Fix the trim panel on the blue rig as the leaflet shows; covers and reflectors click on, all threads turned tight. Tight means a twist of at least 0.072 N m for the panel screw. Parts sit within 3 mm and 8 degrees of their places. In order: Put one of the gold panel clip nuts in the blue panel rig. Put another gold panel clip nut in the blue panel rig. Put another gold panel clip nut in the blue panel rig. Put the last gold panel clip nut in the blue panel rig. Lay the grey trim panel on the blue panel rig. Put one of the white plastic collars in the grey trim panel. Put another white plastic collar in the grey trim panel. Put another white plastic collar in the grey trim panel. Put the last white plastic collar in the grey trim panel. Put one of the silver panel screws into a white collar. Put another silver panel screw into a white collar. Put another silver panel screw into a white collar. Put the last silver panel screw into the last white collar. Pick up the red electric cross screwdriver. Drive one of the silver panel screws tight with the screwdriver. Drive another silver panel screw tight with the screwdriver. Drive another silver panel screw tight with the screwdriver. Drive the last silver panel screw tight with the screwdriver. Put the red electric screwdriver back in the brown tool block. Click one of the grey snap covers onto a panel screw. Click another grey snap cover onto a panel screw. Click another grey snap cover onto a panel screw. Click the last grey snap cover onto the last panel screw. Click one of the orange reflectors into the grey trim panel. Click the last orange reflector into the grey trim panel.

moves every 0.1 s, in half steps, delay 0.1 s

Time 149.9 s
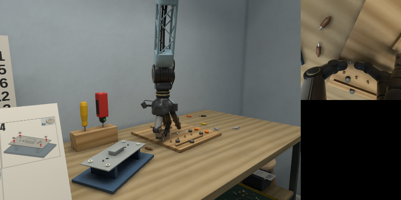C511 R513584479501600499543501590016t500479658i530624657m500518660r470625657e525409434

hold
hold
Rt500503500m500496499
Rt500505500m500495499
Rm500495500
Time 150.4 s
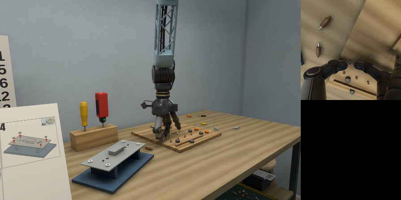C511 R513584479501600499543501590015t500480658i530624657m500518660r470625657e525409434

Rt500504500m500495500
Rt500503500m500495500
Rt500503500m500495500
Rt500504500m500495500
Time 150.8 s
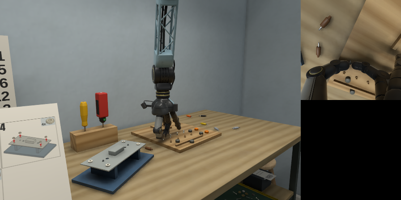C511 R513584479501600499543501590003t500485658i530624657m500511660r470625657e525409434

Rt500500499m500499500
Rt500501499i500496503m500497498r500496503
Rt500501498i500494505r500493506
R500498500t500503499i500492506m500496498r500492506
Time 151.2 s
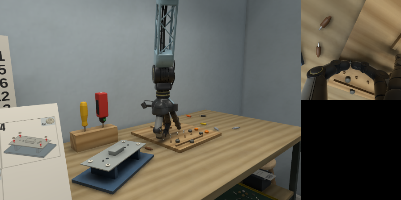C511 R513584479501600499543501590001t500485658i530623658m500510661r470624658e525409434

R500496500i500493505r500493505
R500490500i500493505r500493505
R500486500
R500472500
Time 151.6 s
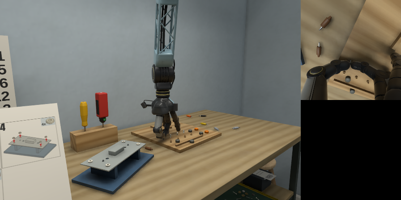C511 R513583479501600499543501590001t500485659i530614665m500510660r470614665e525408434

R500454500
R492434494500496500500i500499501r500499501
R480416482500492500500
R457424460500486500500
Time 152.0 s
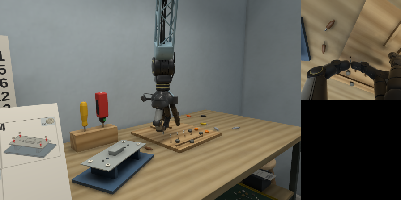C511 R512574479500600499542501591001t500485659i530612667m500510660r470612667e526400432

R431450436498480499500
R415480419499476497500
R406494413501474498500
R408498414500476500500
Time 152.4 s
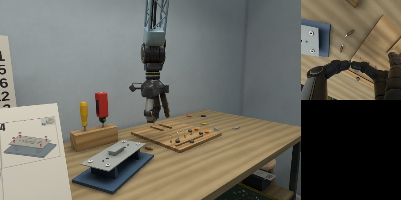C511 R500563467501600499530501595001t500485659i530611667m500510660r470611667e520390421

R415500419500478500500
R424502428500482500500
R434506438500486500500
R453512455499492502500
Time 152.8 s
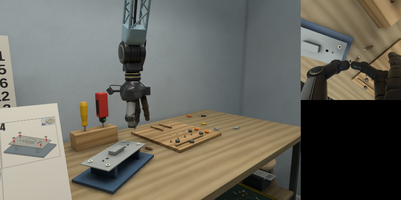C511 R482563451501600500514500599001t500485659i530611667m500510660r470611668e510391407

R475522475499496502500
R487522489
R495512496
hold
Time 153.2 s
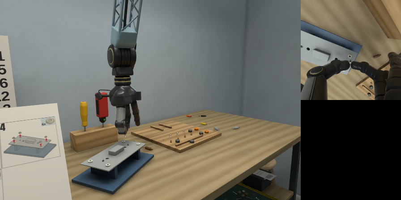C511 R475567444501600499510500599001t500485659i530611667m500510660r470611668e506394402

hold
hold
hold
R500500500
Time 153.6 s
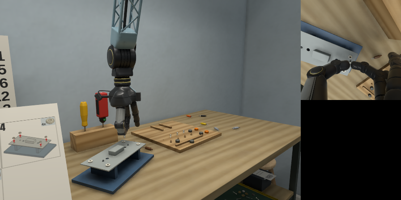C511 R475567444500600499510500599001t500485659i530611667m500510660r470611668e506395402

hold
hold
R497502501498498499500
R495504502496498498500
R493506501494500499500
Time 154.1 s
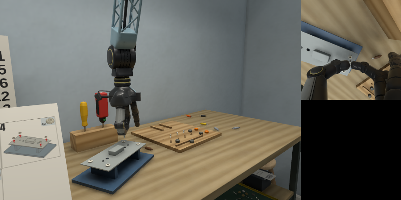C511 R475567444501600499510501600001t500485659i530611667m500510660r470611668e506395403

R493508501494500499500
R496508500494500499500
R498508499
R499504502
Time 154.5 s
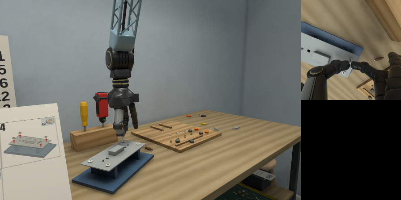C511 R473569444502600495509505599001t500485659i530611667m500510660r470611668e506398405

R504504502
hold
R503504499
R503504499
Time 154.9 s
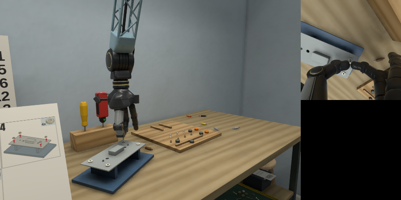C511 R474570444501600494509506599001t500485659i530611667m500510660r470611668e506398405

hold
R502502501
R500504500
R500506500
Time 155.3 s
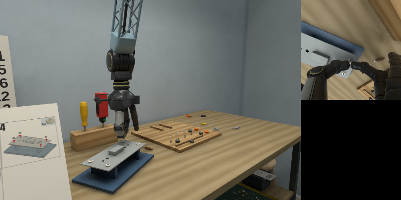C511 R474570444501600494510506599001t500485659i530611667m500510660r470611668e506399406

R500506500
R500508500
R500508500
R500508500
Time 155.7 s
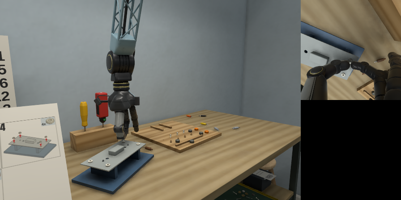C511 R474572444501600494510506599001t500485659i530611667m500510660r470611668e506400406

R500506500
R500506500
hold
R500500500
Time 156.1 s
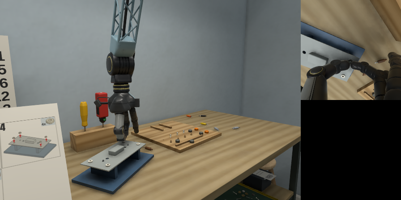C511 R474573444501600494509506599001t500485659i530611667m500509660r470611668e506401406

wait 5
Rm500497499
Rt500501499m500499499
Rt500499500m500501500
hold
Rt500499500
Rt500498500m500502500
Rt500497500i500502499m500504500r500502499
Rt500494500i500507495m500507500r500507495
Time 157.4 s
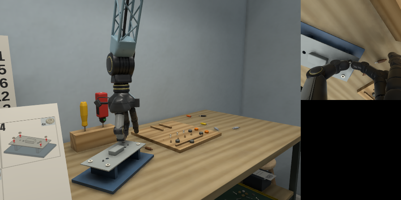C511 R474573444501600494510506599003t500484659i530611667m500510660r470611668e506401406

Rt500496499i500510493m500507500r500510493
Rt500498499i500509493r500509493
Ri500506494m500502500r500507494
Ri500504497
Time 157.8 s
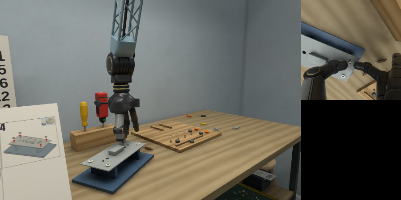C511 R474573444501600494510506599015t500480658i530621661m500518660r470621661e506401406

R500498500
R500480500
R502458501r500501499
R516444517501502498500
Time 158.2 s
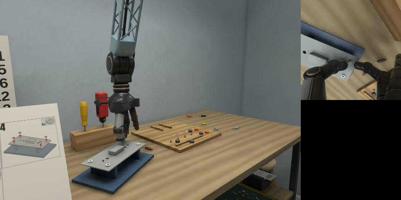C511 R474572444501600494510506599016t500479658i530624657m500518660r470624658e506400406

R540446537501506498500
R565464560500510500500
R584486575500514500500
R594502582500518500500
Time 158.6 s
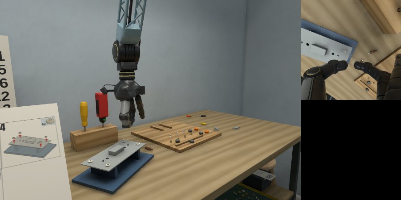C511 R481562451501600495513505599016t500479658i530624657m500518660r470625657e511391409

R593506584503522499500
R593508584503524499500
R594508582503524499500
R595506585503524499500
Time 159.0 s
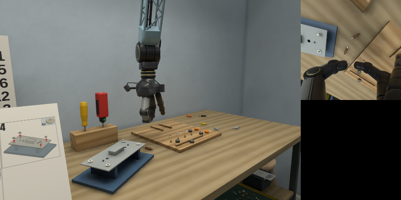C511 R500563468501600496528503596016t500479658i530624657m500518660r470625657e521390422

R595506583504526500500
R594506582504526500500
R594506582503524499500
R590512581503520499500
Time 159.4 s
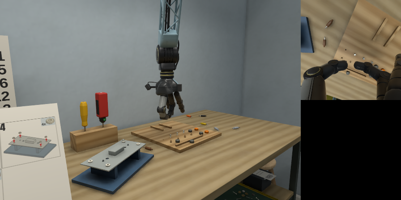C511 R520564485501600498545501589016t500479658i530624657m500518660r470625657e532392435

R584522575502516501500
R563540554502514501500
R537556533503510499500
R512558512
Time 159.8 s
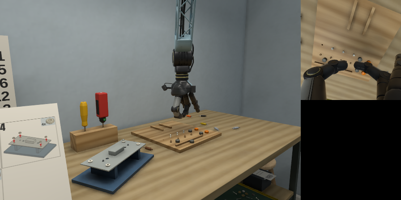C511 R537569501500600499556501583016t500479658i530624657m500518660r470625657e542398445

R503548504
R500528500
hold
hold
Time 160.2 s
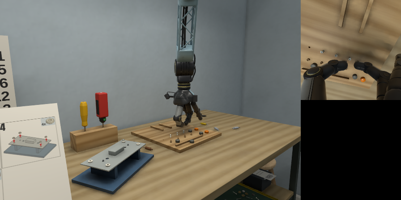C511 R539579502501600499558500582016t500479658i530624657m500518660r470625657e542407448

hold
hold
R498508499499502502500
R498516499
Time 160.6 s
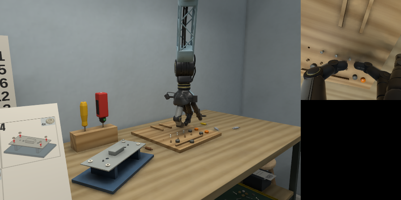C511 R539579502501600500558500582016t500479658i530624657m500518660r470625657e542407448

R498522499499500502500
R498522499
R501516498
R503510499
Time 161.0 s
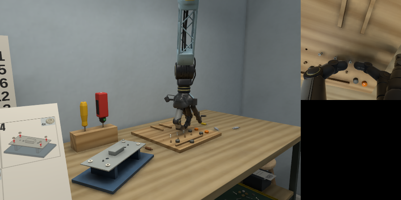C511 R538583502500600499558501581016t500479658i530624657m500518660r470625657e543411449

hold
R500502500
hold
hold
Rt500502500m500498500
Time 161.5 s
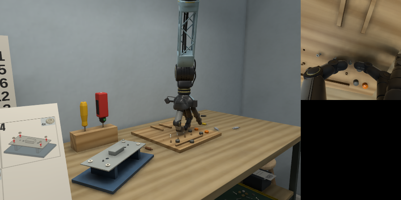C511 R538584502500600499558501581016t500479658i530624657m500518660r470625657e544412450

Rt500505500m500495500
Rm500495500
Rt500504500m500495500
Rt500504500m500495500
Rm500495500
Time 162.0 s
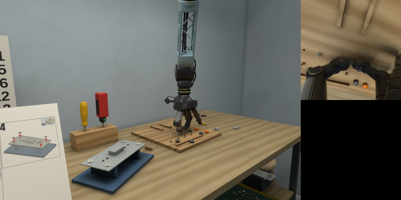C511 R538584502500600499558501581006t500484658i530624657m500513660r470625657e544412450

Rt500504500m500495500
Rt500500499m500499499
Rt500501498i500496503m500497497r500496503
Ri500494505r500493506
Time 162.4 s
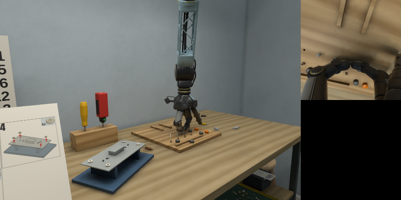C511 R538584502500600499558501581001t500486659i530624657m500510661r470625657e544412450

Rt500502499i500492506m500496498r500493506
R500496500t500503499i500493506r500493505
R500492500i500493505r500493505
R500488500
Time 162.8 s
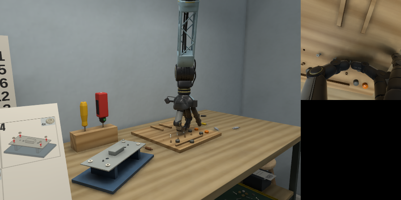C511 R538584502500600499558501581002t500485658i530616664m500510660r470617663e544412450

R501480498r500497503
R500462500
R497442496i500499501r500498501
R486422482500494500500r500501499
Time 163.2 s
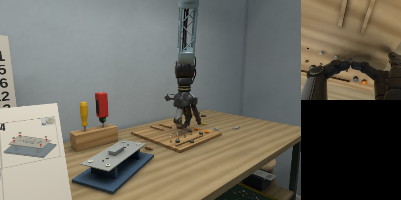C511 R538580502500600499558501581001t500485658i530611667m500510660r470612667e544408449

R472416462500488500500r500501499
R448436433499482497500r500499500
R430468409499480497500
R420492398498476499500
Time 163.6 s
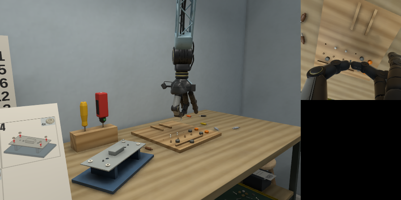C511 R533564495500600500552500585001t500485658i530611668m500510660r470612667e541392442

R421498396498474499500
R422500394498474499500
R420502393498474499500
R421502396500474500500
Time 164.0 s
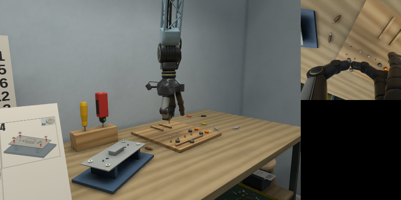C511 R517563473500600499536500593001t500485658i530611668m500510660r470610668e530387430

R423500397500474500500
R426498400498478499500
R428500406498480499500
R439504418500486500500
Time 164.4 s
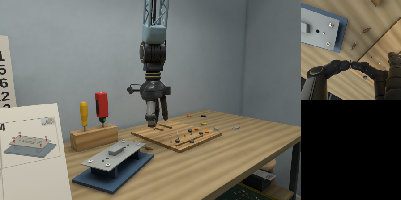C511 R500563452501600499519500598001t500485658i530611668m500510660r470610668e519385417

R452510433500490500500
R470518457500494500500
R482522478
R495516493499498502500
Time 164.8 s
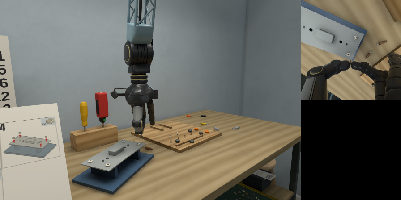C511 R490565438501600500510500599001t500485658i530611668m500510660r470610668e511387406

R498506499
hold
hold
hold
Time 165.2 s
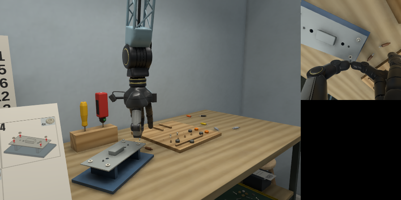C511 R489567437500600499509501600001t500485658i530611668m500510660r470610668e511388407

hold
hold
R498500499498500499500
R493502501496500500500
